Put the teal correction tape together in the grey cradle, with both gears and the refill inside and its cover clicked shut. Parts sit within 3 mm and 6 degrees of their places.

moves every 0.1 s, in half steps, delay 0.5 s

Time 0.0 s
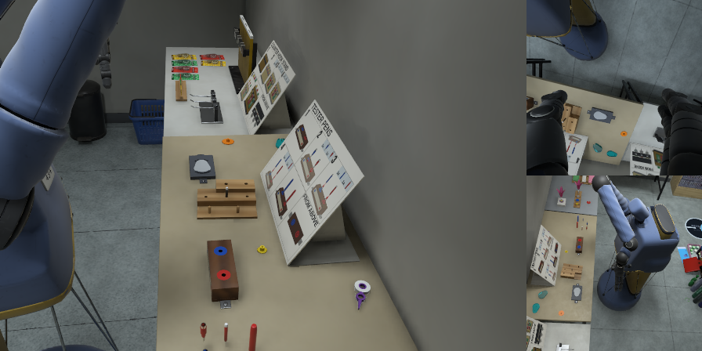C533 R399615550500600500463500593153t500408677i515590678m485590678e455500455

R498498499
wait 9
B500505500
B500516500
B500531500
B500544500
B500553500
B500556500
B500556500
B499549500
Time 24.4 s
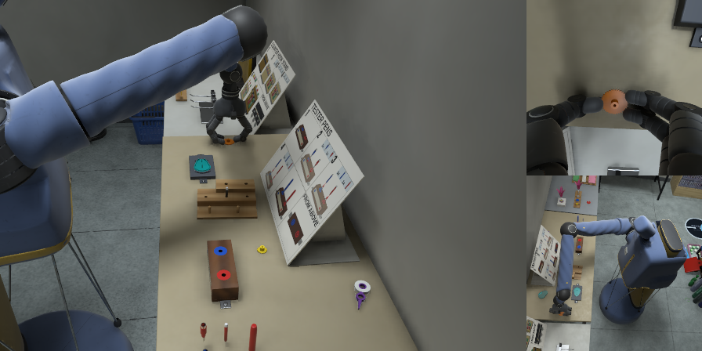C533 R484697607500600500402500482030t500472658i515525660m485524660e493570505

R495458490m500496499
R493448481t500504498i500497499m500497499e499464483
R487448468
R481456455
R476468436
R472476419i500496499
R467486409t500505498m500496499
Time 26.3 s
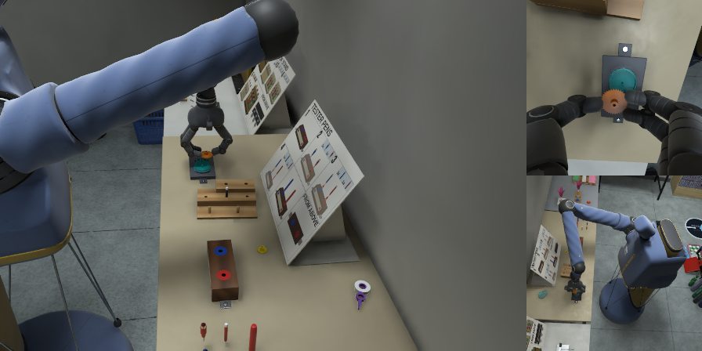C533 R468686560500600501402501482030t500472659i515525660m485524660e507557467

hold
R499502502
R499506502
R499506502
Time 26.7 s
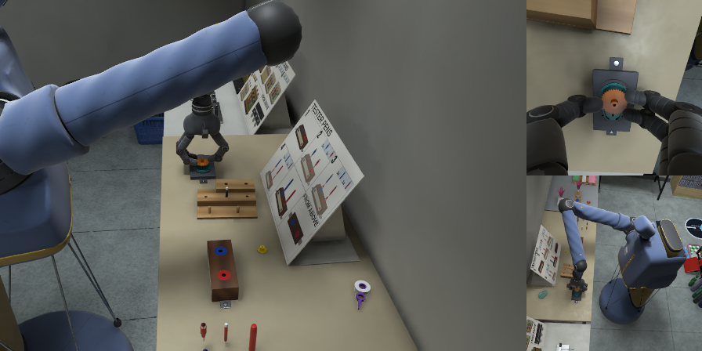C533 R466689555500600500402500482030t500472659i515525660m485524660e508558465

R497504501
R497504501
R497504501
R497504501
R497504501
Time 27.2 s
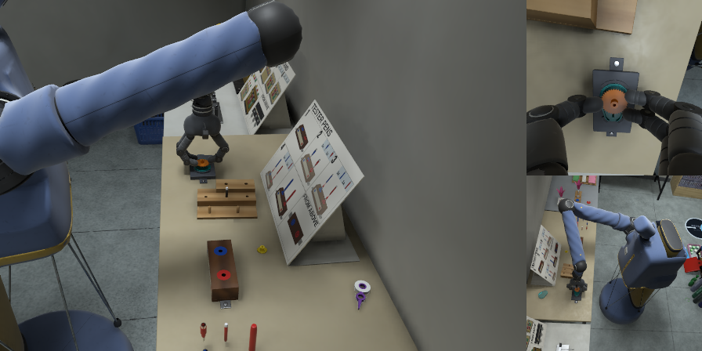C533 R466689555500600500402500482030t500472659i515525660m485524660e508558465

R497504501
R499504502
hold
hold
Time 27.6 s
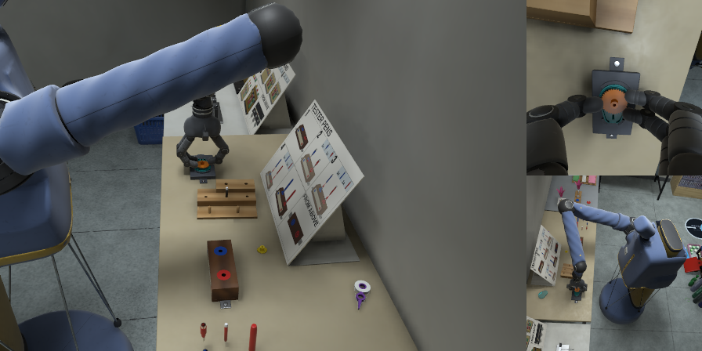C533 R466691555500600500402500482030t500472659i515525660m485524660e509559465

R497498501
hold
Rt500503498i500498499m500498499
Rt500501500i500499500m500499500
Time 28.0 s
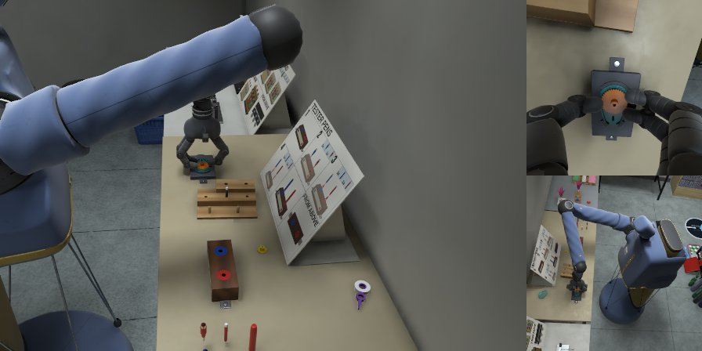C533 R466692555500600500402500482030t500472659i515525660m485524660e509560466

Rt500499500i500501500m500501500
Rt500498500i500502500m500502500
Rt500496500i500504500m500504500
Ri500504500m500504500
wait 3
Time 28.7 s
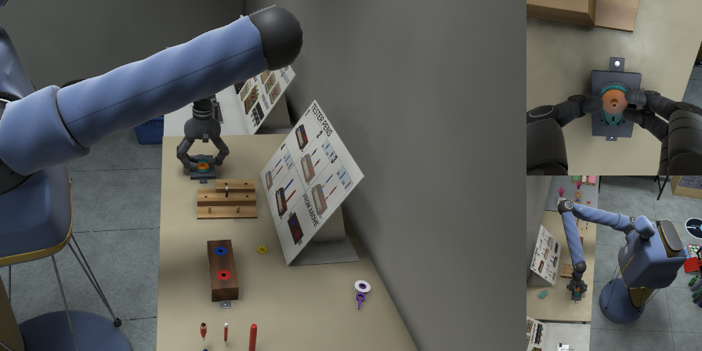C533 R466692555500600500402500482031t500472659i515525660m485524660e509560466

R497496501i500501500m500501500
hold
hold
Rt500501500
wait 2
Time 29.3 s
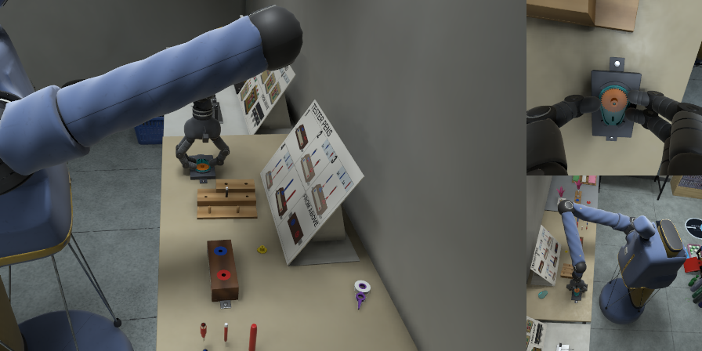C533 R466692555500600500402500482039t500468659i515529660m485528660e509560466

R499484497498502499500
R504470490498504499500
R513458475500510500500
R523454455500518500500t500505500i500496500m500496500e506474436
R535454435500526500500i500495500m500495500e508474414
R541458422500530500500t500505500i500495500m500495500e511480399
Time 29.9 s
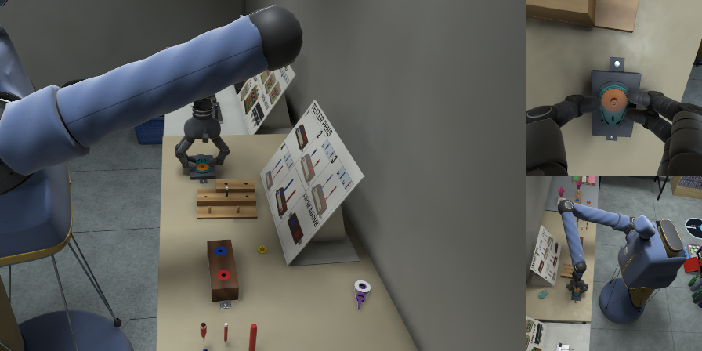C533 R466692555500600500402500482039t500469659i515530660m485529660e509560466

R546460413500534500500t500503500i500495500m500496500e510486389
R546464409497534501500t500502500m500497500e506490391
R547470407497534501500t500499500i500499500m500499500e502494386
R549476405498534499500t500500499i500498499m500498499e498498384
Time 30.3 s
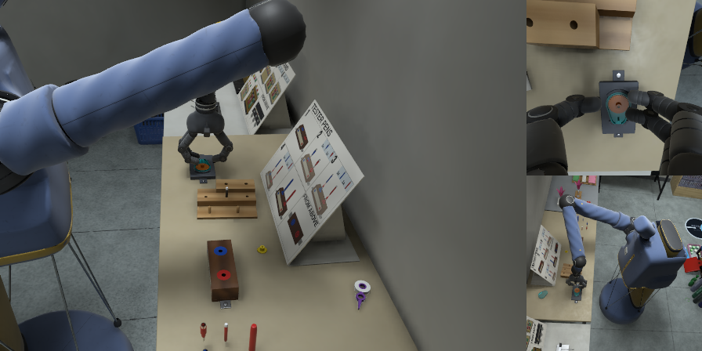C533 R471683548500600500400500492034t500471659i515528660m485528660e509555457

R548482403498536499500t500502500i500499500m500499500e496506387
R548488403497536501500t500501499i500498499e494510386
R548498403497538501500t500503499i500497499m500497499e491516389
R547506404498538499500t500501500i500501500m500501500e489522392
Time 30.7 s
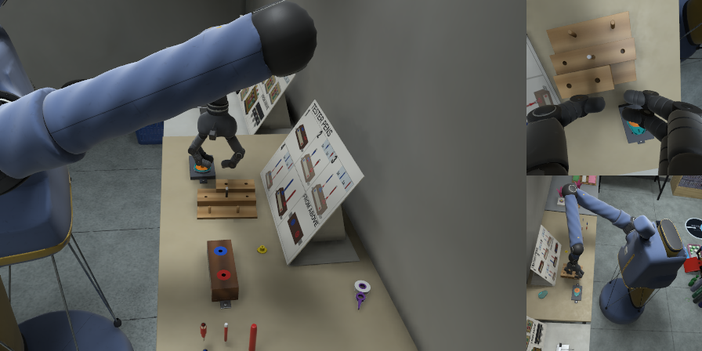C533 R481675529500600500401500517026t500475659i515523660m485523660e511551434

R545514403498536499500i500501501m500501500e487530396
R545520403498536499500e484534399
R544528405498536499500e482538402
R542530408498536499500e481540409
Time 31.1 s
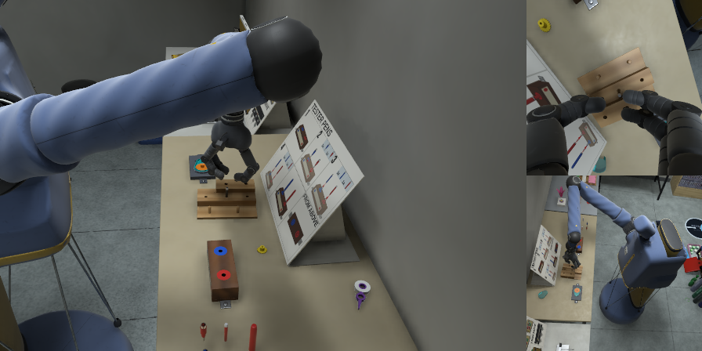C533 R492672508500600501409500542023t500476658i515521660m485522660e510552409

R540532416498532499500e480540418
R535530423498530499500e479538426
R529528433498526499500e481532439
R524526449498520499500
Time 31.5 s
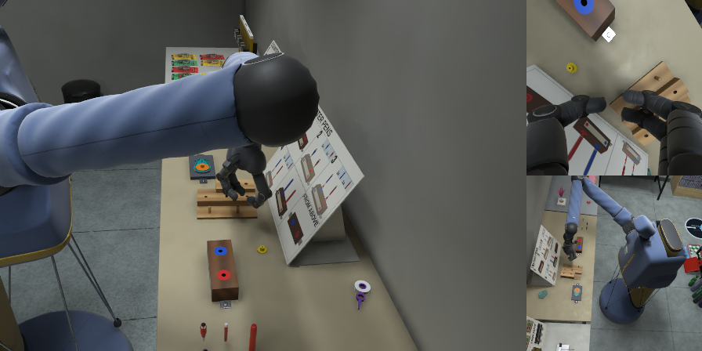C533 R503676487500600500424500566023t500477658i515522660m485522660e508557386

R515524467498514499500
R507518481498508499500
R502508492
hold
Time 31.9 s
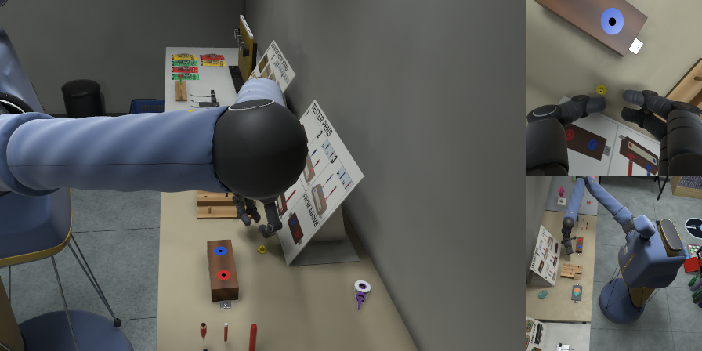C533 R512684469500600500442500582023t500477658i515522660m485522660e503565368

hold
hold
R499504506
R497512512
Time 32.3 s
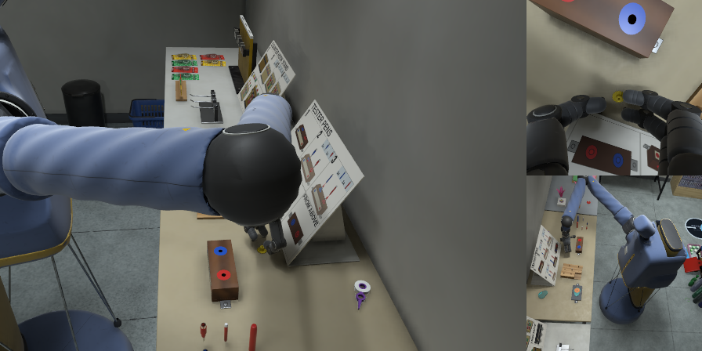C533 R515689462500600500450500586023t500477658i515522660m485522660e501570361

R496516514
R497516512
R499518506
R499518502
R497516501
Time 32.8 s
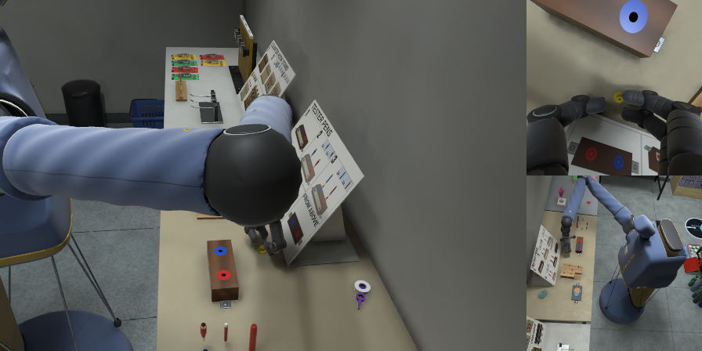C533 R516690463500600500450500586023t500477658i515522660m485522660e502570361

R497514501
R497510501
R497508501
hold
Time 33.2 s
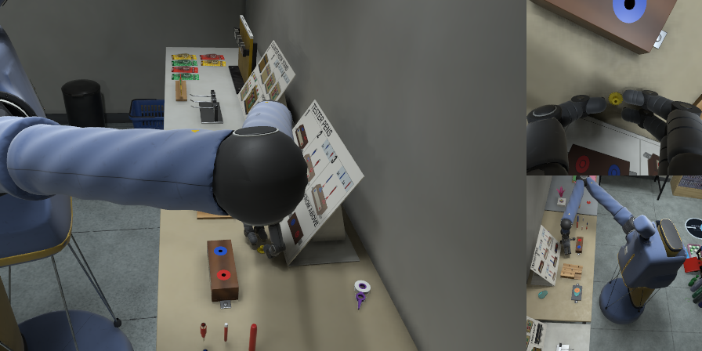C533 R515694465500600499450501586023t500477658i515522660m485522660e504572364

hold
Rt500504500i500496500m500496500
Rt500505500i500495500
Rm500496500
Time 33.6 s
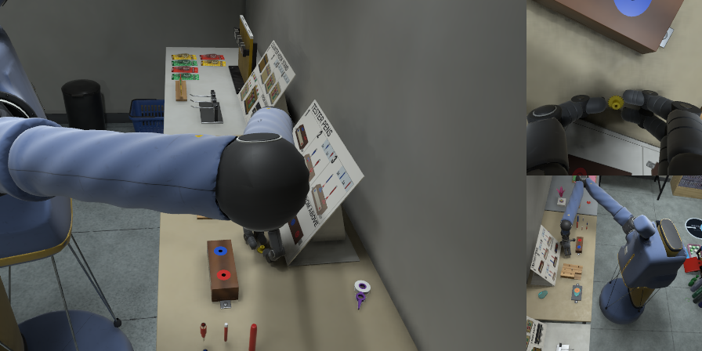C533 R515697465500600500450500586023t500477658i515522660m485522660e505574364

Rt500503501i500496501m500496501
Rt500503501i500496501m500496501
Ri500495500m500496500
Rt500501500i500498500m500499500
Rt500501499i500499499m500499499
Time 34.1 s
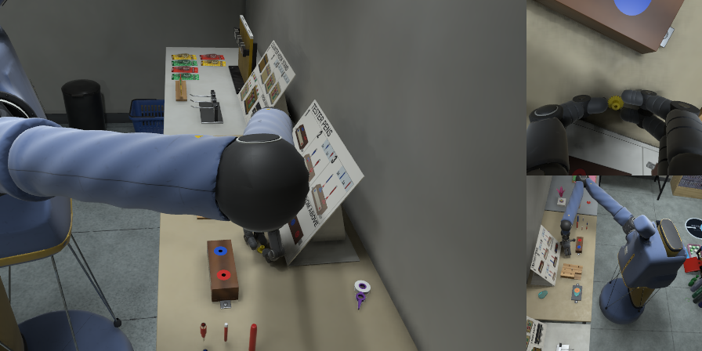C533 R515697465500600500450500586017t500480658i515519660m485519659e505575364

Rt500502498i500498498m500497498
Rt500504497i500496498m500496498
hold
hold
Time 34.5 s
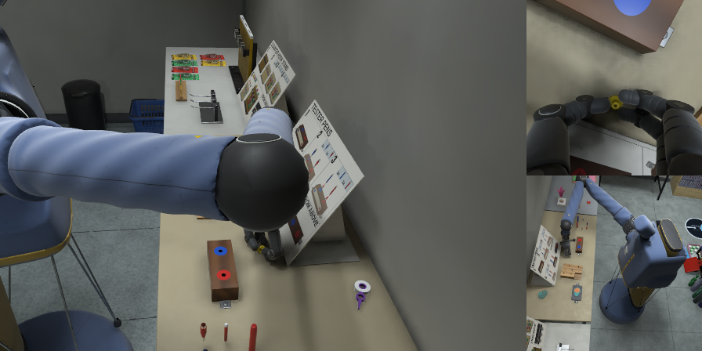C533 R515697465500600500450500586011t500483659i515515660m485516660e505575364

hold
hold
R497488501e497492498
R495472504
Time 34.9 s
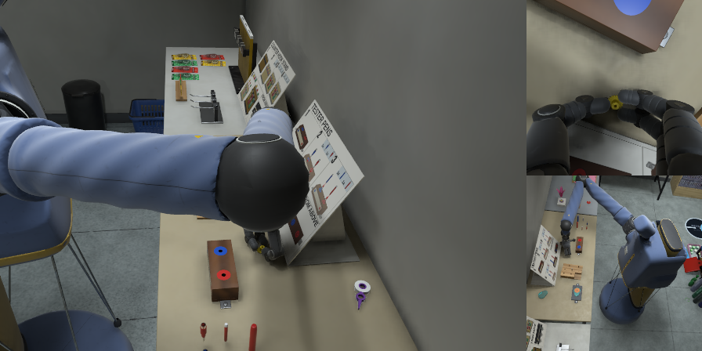C533 R515697465500600500450500586011t500482658i515515660m485516660e505575364

R492452514500496500500
R486440527500490500500
R478438547500482500500e504460535
R468440567500476500500
R460448581500472500500
R456454591500468500500e519462584
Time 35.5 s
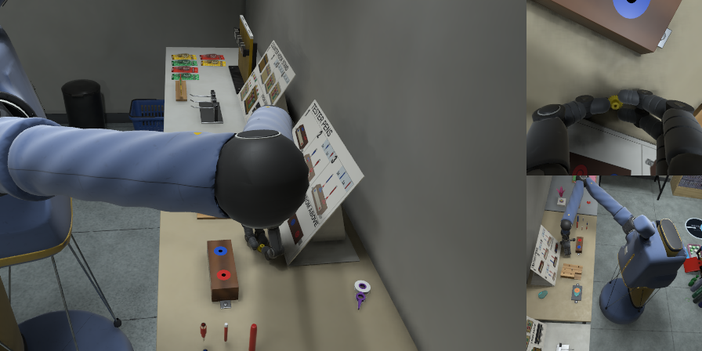C533 R515695465500600500450500586011t500482658i515515660m485516660e504573364

R455462597500466500500e519462591
R454468598500466500500e518470593
R452476597499466502500e519478596
R451482599501466503500e517482599
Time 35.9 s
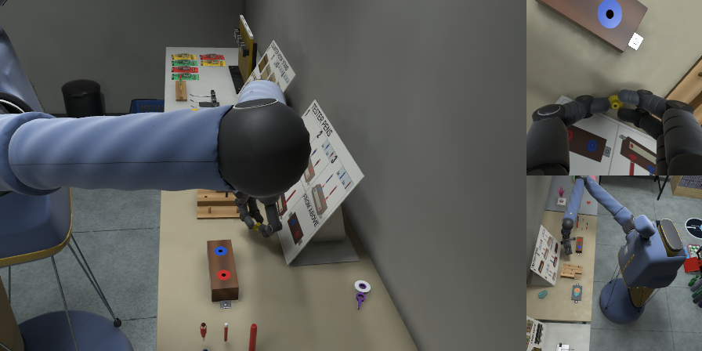C533 R511683474500600500440500580011t500482658i515515660m485516660e505564371

R450492601502466501500e514486600
R448498600502466501500e510492602
R448504600502466501500e508498606
R448510600502466501500e507504607
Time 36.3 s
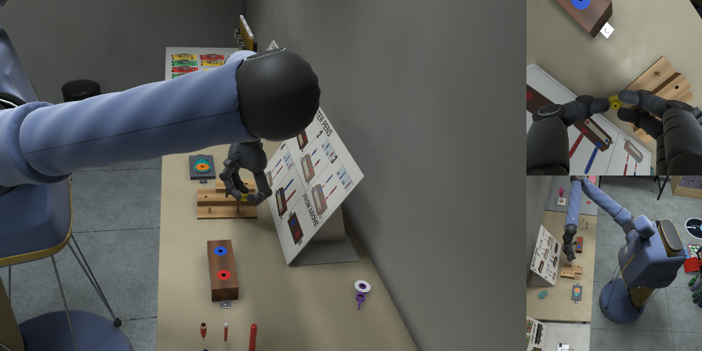C533 R501675494501600500422501563011t500482658i515515660m485516660e509556391

R449516598501466498500e505510606
R450522596501466498500e501514606
R450528596502466501500e496516606
R451528595502468501500e493518604
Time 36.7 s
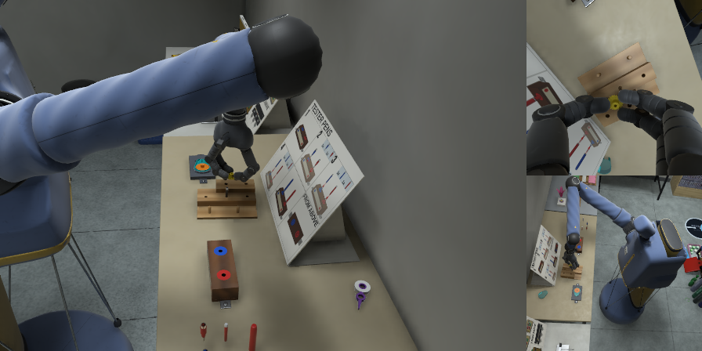C533 R491673515500600499409500541011t500482658i515515660m485516660e511551415

R454528587503470499500e491520595
R456528579503472499500e488520584
R464526567503476499500
R472522553503482499500
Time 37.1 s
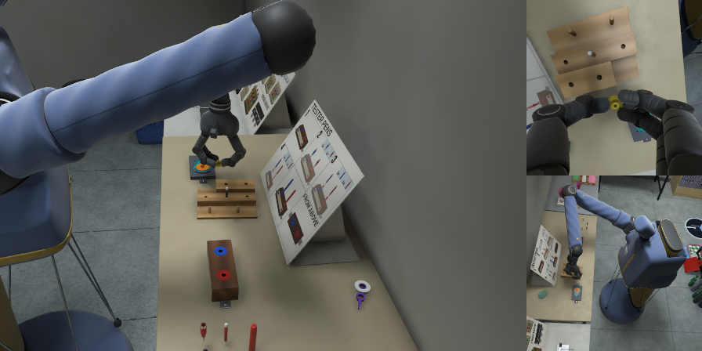C533 R480677536500600499401501516011t500482658i515515660m485516660e511552440

R480520537502488501500
R486518522500492500500
R494510510
hold
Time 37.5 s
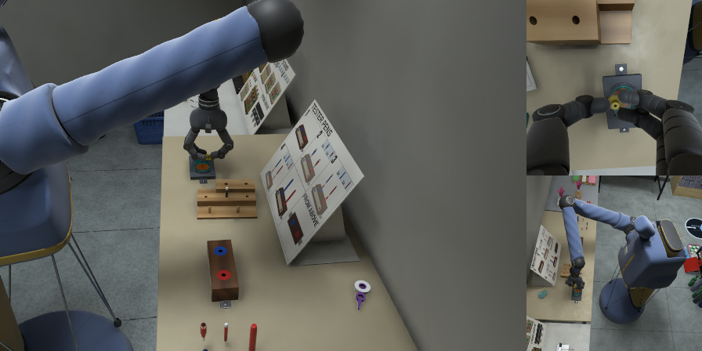C533 R470684555500600499400500493011t500482658i515515660m485516660e508555462

R497498501
hold
hold
R497500501
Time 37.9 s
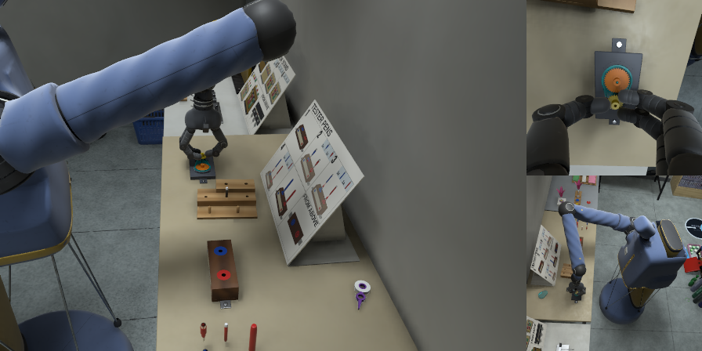C533 R466689563500600499401500483011t500482658i515515660m485516660e506558472

R497502501
R497504501
R497504501
R497504501
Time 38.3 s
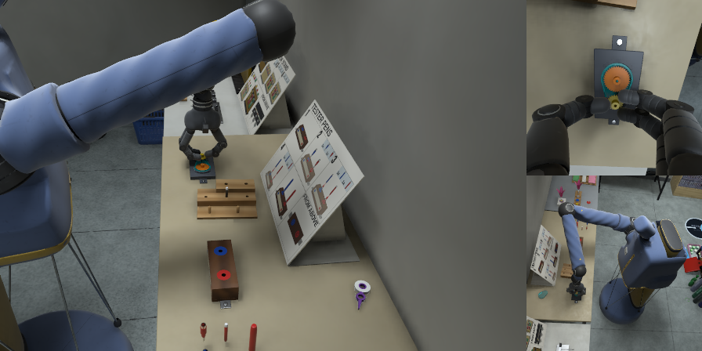C533 R466689564500600499402500483011t500482658i515515660m485516660e506559473

R497504501
R497504501
R497504501
R497504501
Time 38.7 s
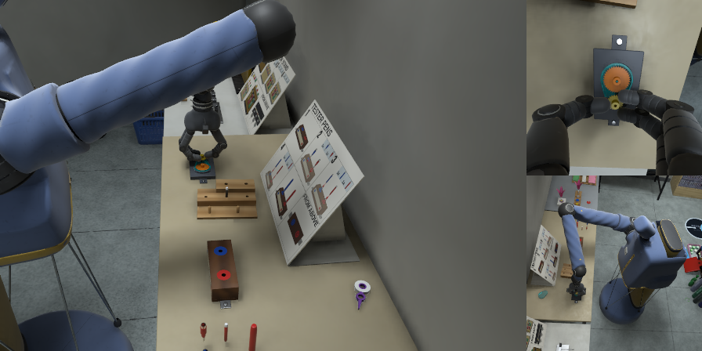C533 R465690564500600499402500483011t500482658i515515660m485516660e506559473

R497504501
R499502502
R499500502
hold
